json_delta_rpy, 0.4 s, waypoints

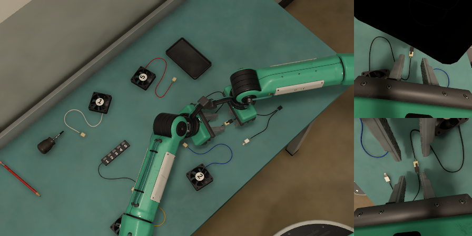R 594 100 52, -1 8 -100, 100 0 -1, 30. L 600 158 61, 1 -70 -71, -100 0 -1, 34. Base. Camera 143 454 1489, 34 -13 -93, -44 -90 -4

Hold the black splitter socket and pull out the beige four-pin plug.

{"right": {"position": {"x": -0.6, "y": -0.6, "z": 0.6}, "rotation": {"roll": 0.0, "pitch": -0.1, "yaw": 0.1}}, "left": {"position": {"x": -1.0, "y": -1.7, "z": -2.5}, "rotation": {"roll": 0.0, "pitch": 0.0, "yaw": 0.1}}, "base": {"forward": 0.1, "left": 0.0, "turn_left": 0.0}}
